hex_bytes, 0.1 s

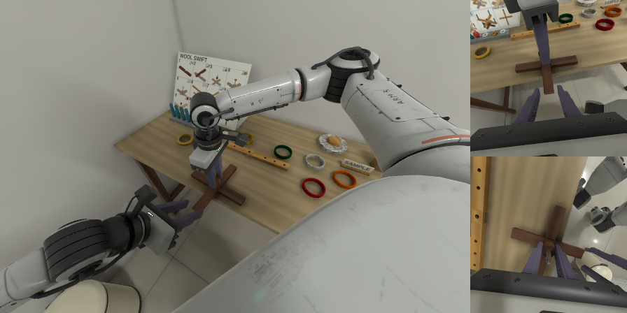R -65 437 303, 0 100 0, -39 0 -92, 31. L -130 446 203, 36 74 56, 84 0 -54, 46. Base. Head -32 47. Camera 489, 0 73 68, 100 0 0

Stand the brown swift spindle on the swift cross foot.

8067FD839800800800D657FB7FD865800800800A43800800800800800
